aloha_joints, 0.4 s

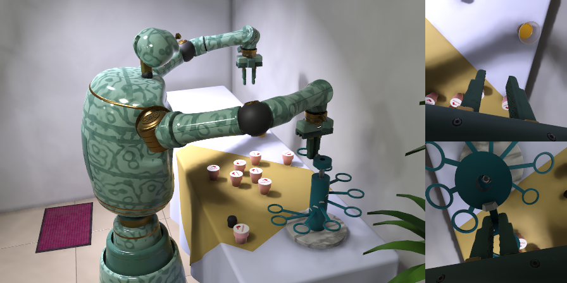R joints 123 43 -112 80 -106 107 -97, 570 -297 266, -1 -1 -100, -99 -12 1, 9. L joints 117 45 -97 62 142 -125 146, 595 382 306, 0 -1 -100, 100 -9 0, 30. Torso joints 273. Base. Camera -75 -1459 928, 23 87 -43, 96 -27 -2
[2.045, 0.780, -1.689, 1.082, 2.482, -2.174, 2.547, 0.27, 2.150, 0.745, -1.951, 1.398, -1.859, 1.859, -1.692, 0.08, 0.273, 0.000, 0.000, 0.000]

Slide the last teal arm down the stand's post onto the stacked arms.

[2.045, 0.780, -1.689, 1.083, 2.482, -2.174, 2.547, 0.27, 2.104, 0.759, -1.941, 1.422, -1.867, 1.806, -1.642, 0.00, 0.273, 0.000, 0.000, 0.000]
